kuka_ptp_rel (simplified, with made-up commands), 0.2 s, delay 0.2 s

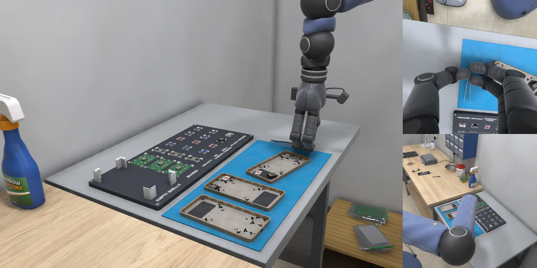R joints 105 52 -118 120 -71 -2 52, 646 -305 20, 3 1 -100, -24 97 0, 0, tips 0 -11 159, 15 9 160, -15 10 160. Torso joints 690. Base. Camera 231 508 407, 65 -67 -36, -73 -69 -4

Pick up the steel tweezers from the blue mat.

; hold
